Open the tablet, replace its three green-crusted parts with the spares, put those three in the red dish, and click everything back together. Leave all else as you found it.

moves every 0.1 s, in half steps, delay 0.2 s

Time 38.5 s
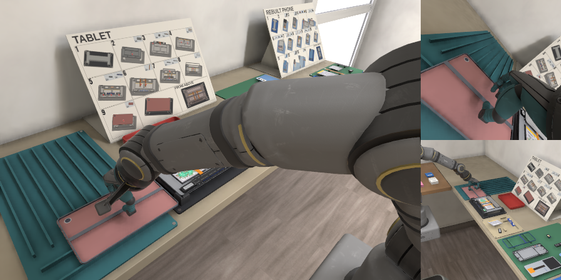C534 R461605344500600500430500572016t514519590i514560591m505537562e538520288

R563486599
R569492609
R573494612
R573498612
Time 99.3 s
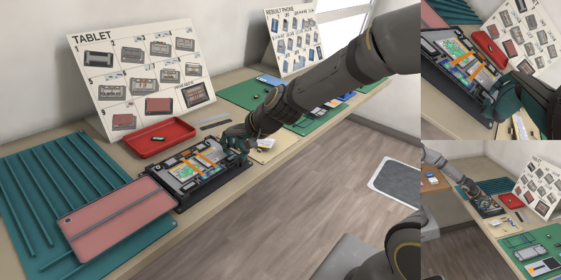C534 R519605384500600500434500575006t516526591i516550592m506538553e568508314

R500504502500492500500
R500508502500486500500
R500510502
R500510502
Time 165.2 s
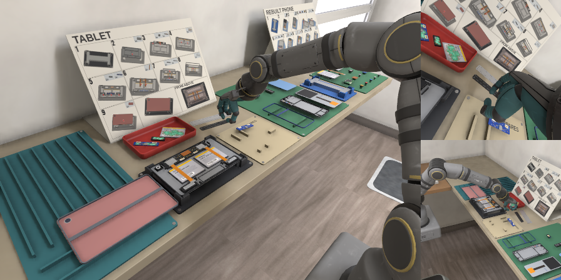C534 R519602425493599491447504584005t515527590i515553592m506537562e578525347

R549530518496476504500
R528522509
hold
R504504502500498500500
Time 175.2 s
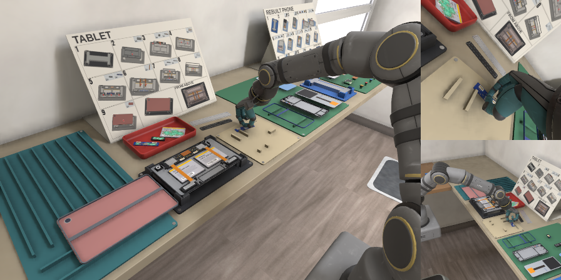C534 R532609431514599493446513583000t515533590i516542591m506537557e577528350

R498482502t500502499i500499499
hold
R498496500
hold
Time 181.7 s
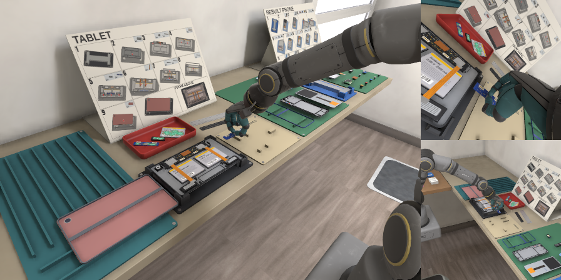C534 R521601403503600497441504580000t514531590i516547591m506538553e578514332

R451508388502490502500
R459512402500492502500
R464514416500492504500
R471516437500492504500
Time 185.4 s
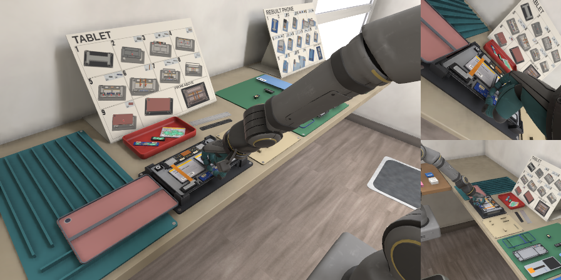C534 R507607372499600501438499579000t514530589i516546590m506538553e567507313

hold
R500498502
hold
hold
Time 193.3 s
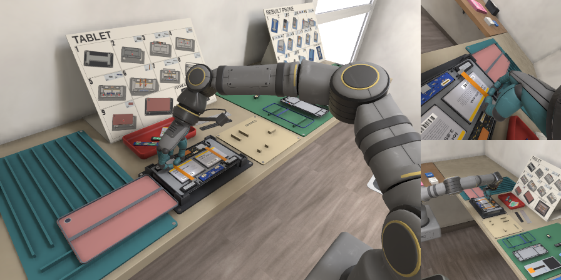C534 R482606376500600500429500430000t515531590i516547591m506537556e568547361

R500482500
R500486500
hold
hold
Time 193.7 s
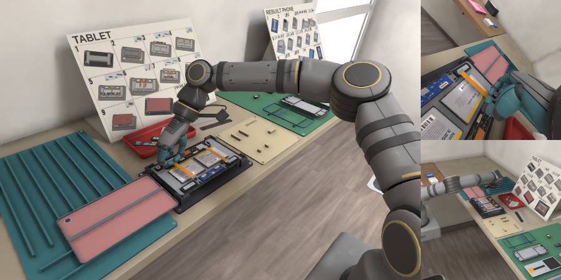C534 R482603376500600500429500430000t515531590i516547591m506537556e568546361

hold
hold
R512492511498502500500
R523486523496504500500
R538484540496506498500
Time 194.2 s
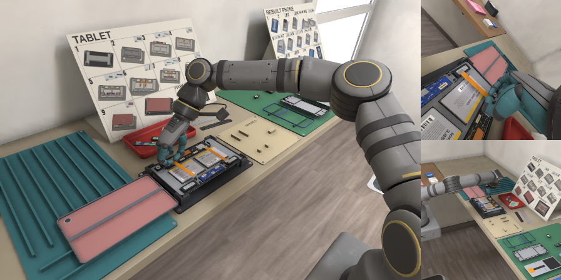C534 R482603376500600500429500430000t515531590i516547591m506537556e568546360

R550490548496506498500
R556498553496506496500
R554506553496506496500
R544512544496506496500
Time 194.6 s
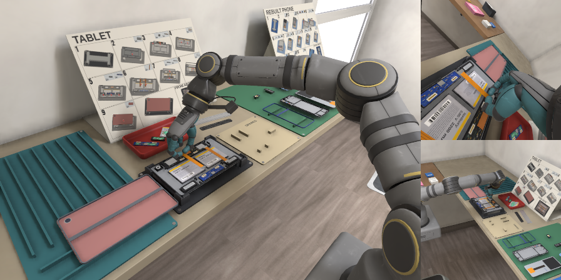C534 R489601382501600498427499432000t515532590i516547591m506537556e570546361

R532520534496506496500
R519524519
R510526508
R504522502e506514504
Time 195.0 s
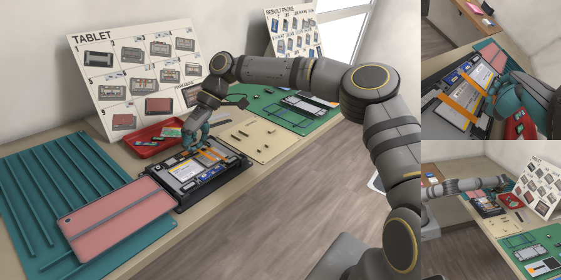C534 R496603389503600496424499435000t515532590i516546591m506537556e573548362

R500518500
R500510500
hold
hold
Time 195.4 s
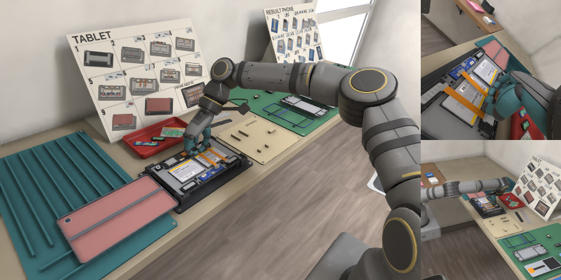C534 R497607389503600495424499435000t515532590i516546591m506537556e573550362

Rt500502499i500498499
Rt499498500i499502500m500500503
Rt500493501i499507501m500500505
Rt500492501i499509501m499500505
Rt500491502m499500504
Rt499492502i499504500m500500502
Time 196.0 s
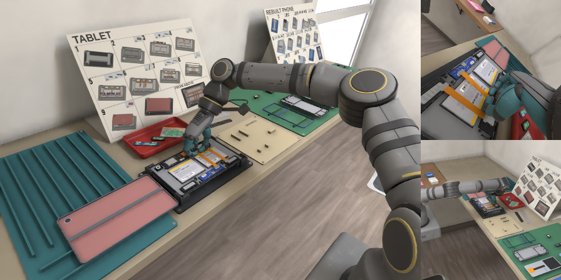C534 R496607389503600495424500435001t515530589i515550591m506537560e573550362

Rt499493502
hold
hold
Rt500496501
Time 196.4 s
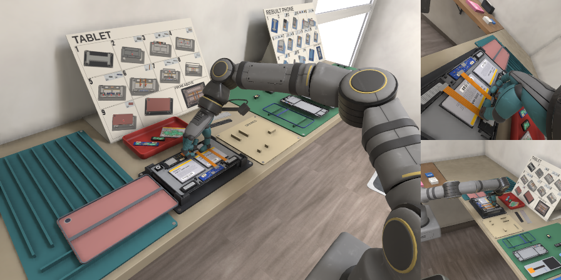C534 R496607389503600495424500435011t515523590i514556592m505537562e573550362

R500498502
R500494502i500499500
R500486500t499498501
R500480500t500501501
R500480500t500503500
hold
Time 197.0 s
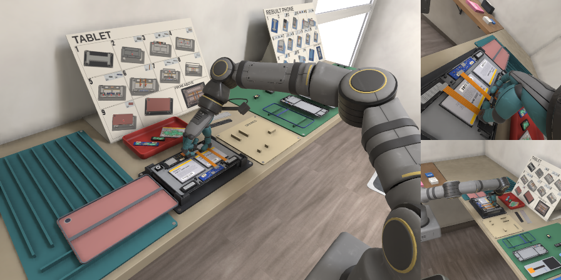C534 R496606389503600495424500435014t514520591i514555592m505537562e573550362

R500494500t500503499
hold
Rt500501500
hold
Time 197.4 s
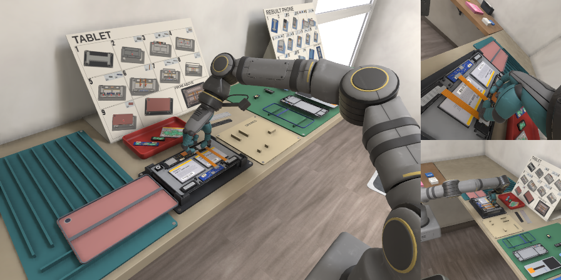C534 R496604389503600495424500435010t514523591i514555592m506537562e573549362

R502498502t500501500i500498500
R516494511504496502500i500498499
R529492521506492504500t500503498i501496498m500500498
R537496530508488506500t500500499i500499500m499500500
R535502530506488506500t500502500i500498500m500500499
R525506521504492504500t500500501i500501501m500500501
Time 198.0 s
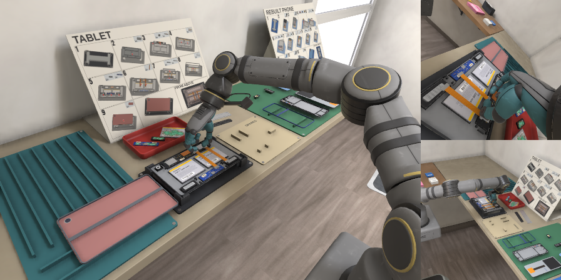C534 R498603391502600497425500434008t514525590i515553591m506537562e574549362

Ri500499500
Ri500501500
hold
hold
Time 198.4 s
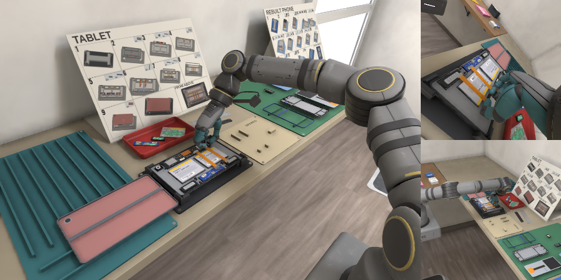C534 R503603395499600500429499430006t514526590i515552591m505537562e576550362

R498500500
R498504502500498498500
R498510502
R498516502
R500518502
R500514500
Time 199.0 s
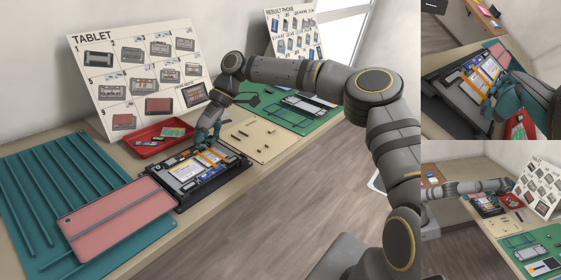C534 R503604395500600500429500429007t514526590i515553591m505537562e576550362

R500510500
R500504500
hold
Ri500500501
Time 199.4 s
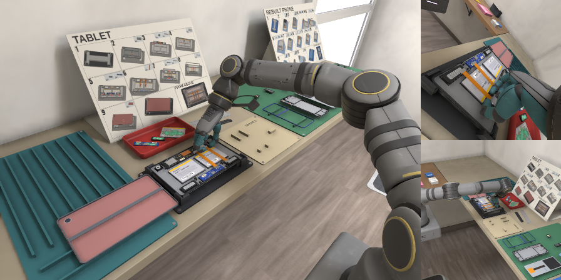C534 R503607395501600500429500429007t514526590i515553591m505537562e575551363

hold
hold
Rt500505500i500495500
Rt500504500
Rt500504500i500495500
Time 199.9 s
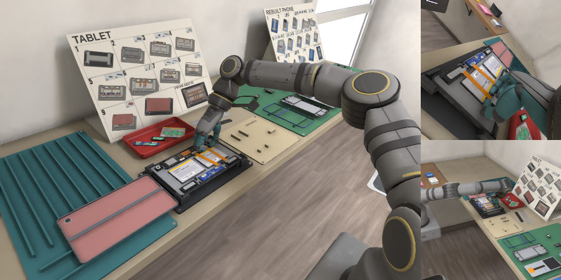C534 R503607395500600500429500429006t514526590i515552592m505537562e575551363

Rt500503500
Ri500498500
Rt500498499
Rt501500499i501496498m500500499
Rt501501498m500500497
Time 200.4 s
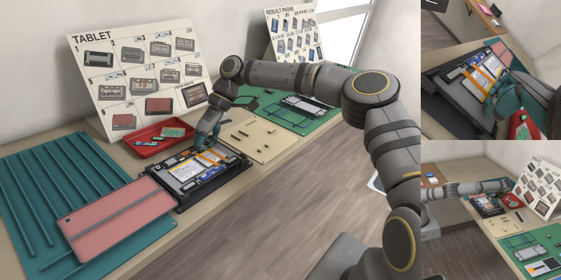C534 R503607395500600500429500429001t514529590i515549592m505537562e575551363

Rt500503499i501495498
Rm500500497
Rm500500497
Rt500503499
Rm500500498
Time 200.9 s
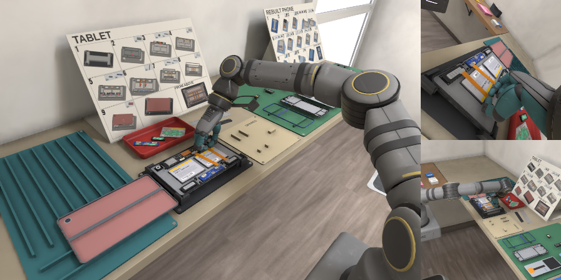C534 R503607395501600500429500429000t515530589i516546591m505537559e575551363

hold
R500500500
R500496500
R500492500
R500486500t501504499
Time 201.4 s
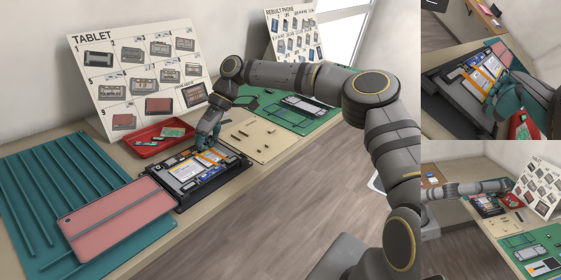C534 R503607395501600500429500429000t514530590i516546591m505537556e575551363

R500484500t501503499
R500480500t501502499i500498499
R500484500
R500488500
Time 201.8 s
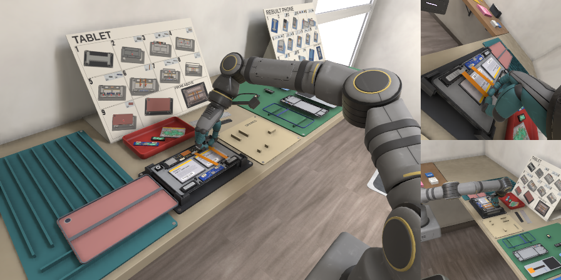C534 R503604395500600500429500429000t515530590i516546591m505537556e575550362

Rm500500501
hold
hold
R488492491
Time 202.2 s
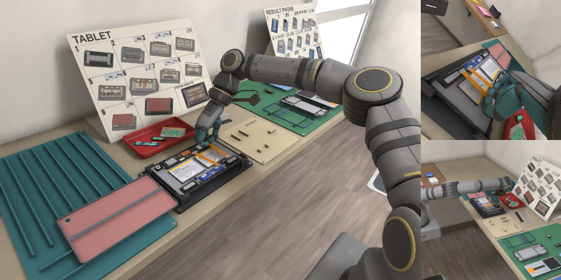C534 R503603395500600500429500429000t515530590i516546591m506537557e575549362

R477486479
R462486464498502498500
R450490452496504498500
R444498447496504496500
R444506447e478500499
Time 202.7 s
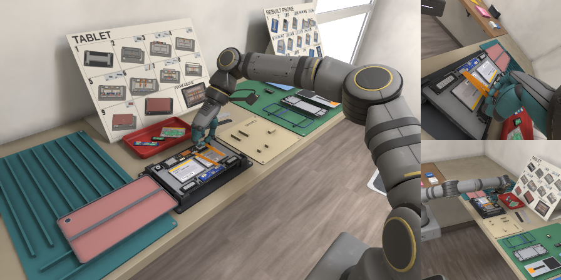C534 R500601392501600500429500429000t515530590i516546591m506537557e574548362

R456514458496502498500
R467518468
R481522481
R490526492
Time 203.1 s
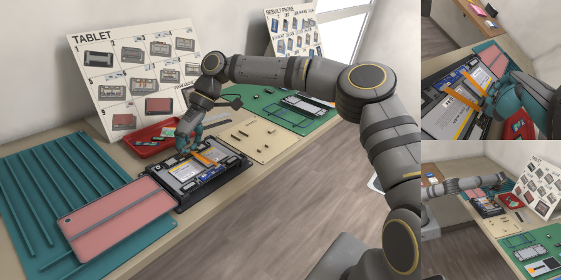C534 R491602384503600498428501431000t515530590i516546591m506537557e570548361

R498524498
R500518500
hold
hold
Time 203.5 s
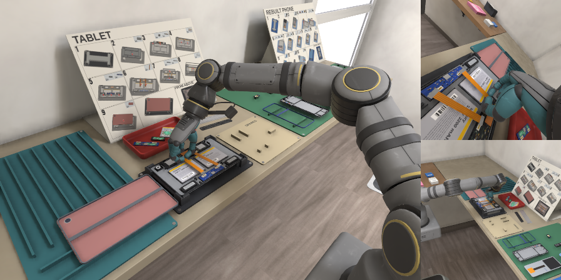C534 R488606381503600497428500431000t515530590i516546591m506537557e569549362

Rt501503499i500498500
Rm500500499
Rt501504499
Rm500501498
R502504502500500498500t500502499i500499500m500500499
Rt500500499i500500499m500500501
Rt500499500i500501500
Rt500498500i500502500
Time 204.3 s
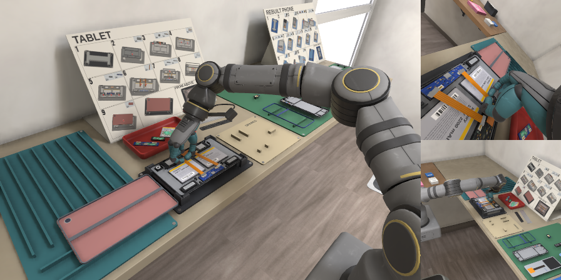C534 R488607381503600497428500431000t515530589i516546591m506537556e569549362

Rt500497501i500503501
Rt500496501i499504501
R500502500t500493501i499509501m500500502
Rt499493501i498510500m500500504
Rt499493501i498509500m500500504
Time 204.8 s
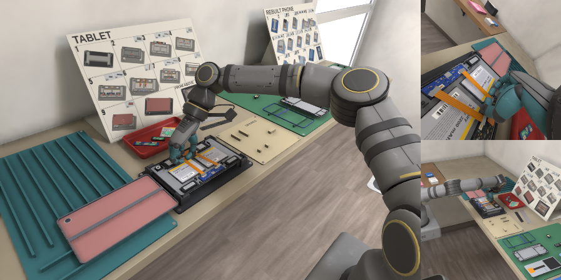C534 R488607382503600497428500431002t515528589i516548591m506537557e569550362

Rt500494501i499506500m500500503
Rt500499501i499502501m500500502
Rt500501500i500499500
R500498502t501505499i501496499m500500499
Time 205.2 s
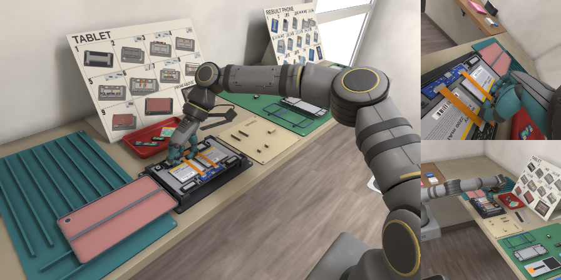C534 R488607381503600497428500431014t514521590i514557591m506537561e569550362

R500492502t501506499i501494499m500500497
R500486500
R500478500m500500497
R500480500t499497501i499503501m500500503
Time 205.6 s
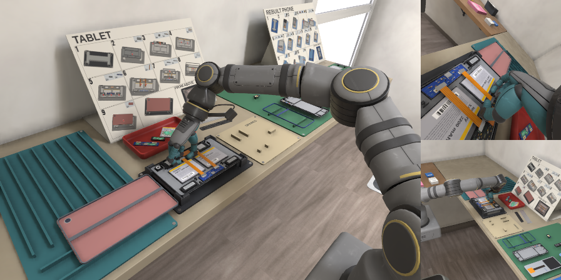C534 R488607382503600497428500431009t515524589i515554590m506537560e569549362

hold
Rt500497501
Ri500501501
hold
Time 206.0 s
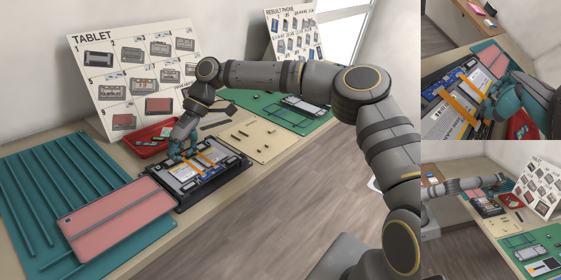C534 R488604382503600497428500431008t514525590i515554591m506536561e569548361

hold
R502496498500520500500t499494500i499506500
R504492496500540500500t499490500i499509500
R508490494500560502500
R512492491502570502500t499495500
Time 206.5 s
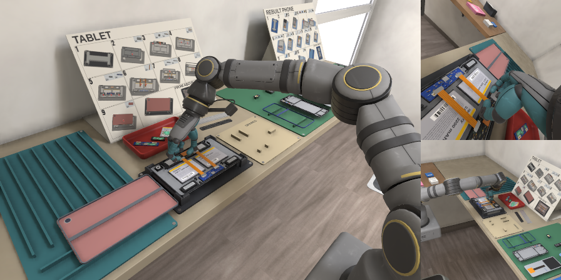C534 R488604381503600497426500433012t515523590i514556592m506537562e570548361

R515496489502578502500
R517498485502584502500
R517498485502588502500
R517500485502590500500
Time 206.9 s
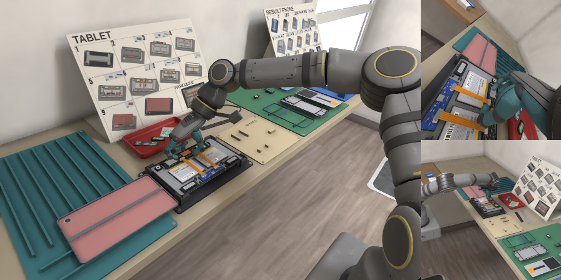C534 R490602380502600497407500464024t513514590i514564592m506537562e579538357

R515502485502590500500
R515504487502590500500
R513506489502586500500
R510506492504580498500
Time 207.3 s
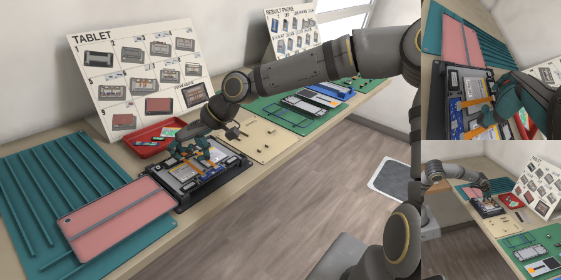C534 R492603378500600498401501515024t513514590i514564592m506537562e580522343

R506504494504572498500
R504500498504564500500
R502500500502544502500
R500504500
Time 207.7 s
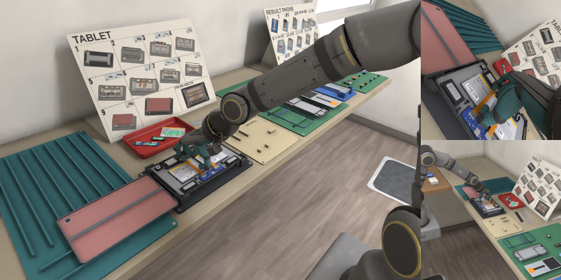C534 R494605376501600499419502558024t513514590i514564592m506537562e567511325

R500506502
R500506502502498500500
R500510502
R502514502
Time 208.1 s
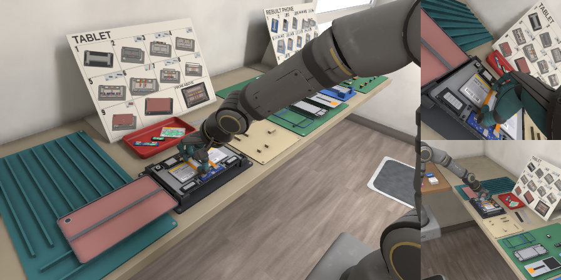C534 R494605375499600499432500573024t513514590i514564592m506537562e561510319

R500514500
R502510500498500498500
R502496500e510500506
R502480500
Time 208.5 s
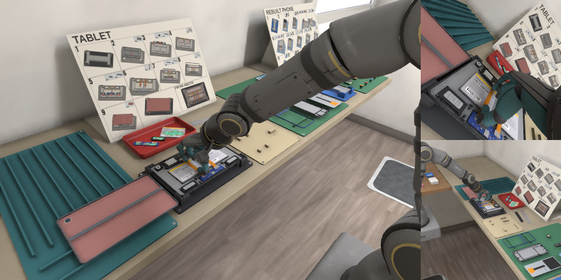C534 R494606376499600501431499572024t513514590i514564591m506537562e561510319

R502476502i499500501
R500482500
hold
hold
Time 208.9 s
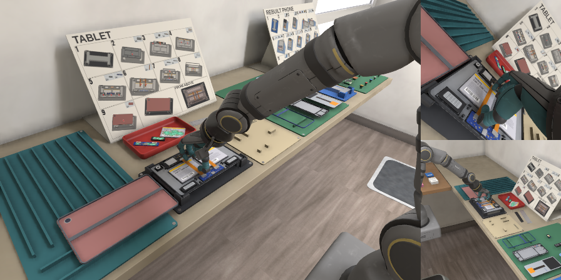C534 R495604375500600500431500572024t513514590i513565592m506537562e563510319

Ri500500499
hold
R504498506
R513494517500502500500
R525494527500504500500
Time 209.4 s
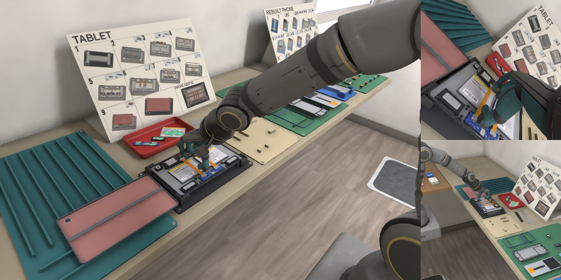C534 R495603375500600500430500572024t513514590i513565591m506537562e563509319

R534496536
R536502538500504500500
R532508534500506500500
R523514525
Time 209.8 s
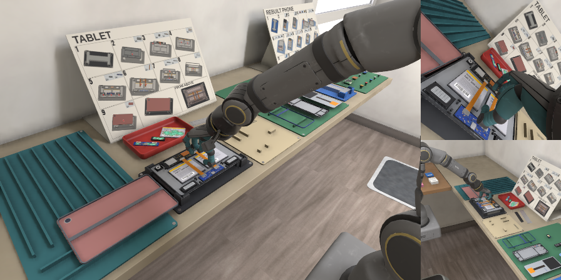C534 R499603380500600500432500573024t513514590i513565591m506537562e566509320

R513516515
R506516506500498500500
R502510502500492500500
R500508502502490500500
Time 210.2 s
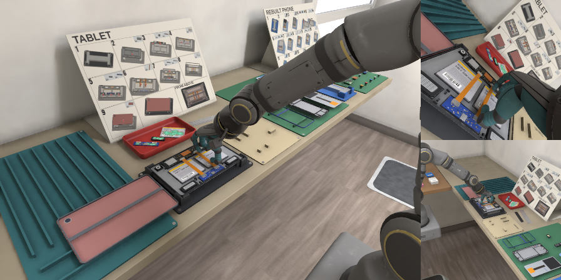C534 R502605384500600500433500574024t513514590i513565591m506537562e566510322

R502510502500492500500
R500514500
R500512500i500500501
R500504500
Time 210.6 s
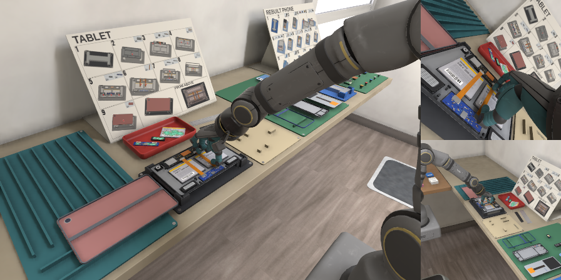C534 R502606384500600500430500571024t513514590i513565590m506537562e567511324

R500486500
R500478500t501500501
R500478500
hold
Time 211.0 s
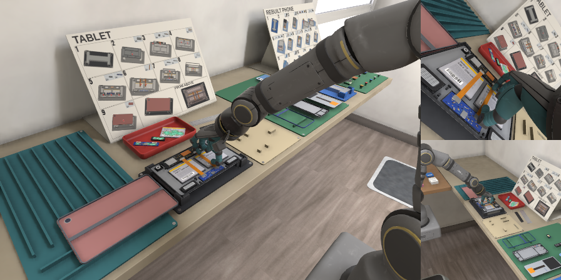C534 R502605384500600500430500571024t513514590i513565592m506537562e568510324

hold
hold
hold
R503490518498502504500t500505500i500495500
R506482536496504506500
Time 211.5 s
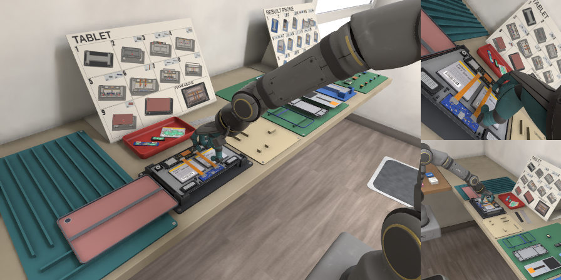C534 R502603384500600500430500571024t514514591i513565592m506537562e568510323

R511480565494508510500i500495500
R512484585491510512500i500497500
R515488607489510514500
R516492621489510514500
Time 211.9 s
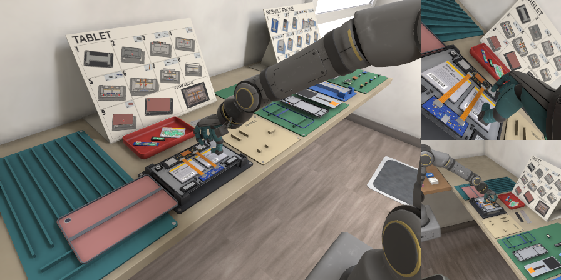C534 R503600392496600497432499574017t514519591i514559592m506537562e571512329

R520498631489510514500t500501499i500497499m500500499
R520506633491512516500i500500499m499500500
R522514631491512516500i500499499
R520522627491512516500i500501500m500500501
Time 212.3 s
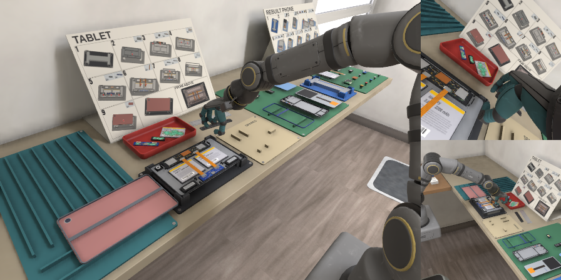C534 R506599410489599491436500577015t514520591i514557591m506537562e575518339

R517530611491512514500
R514538593493510514500
R511542565493510514500
R506542540495508512500
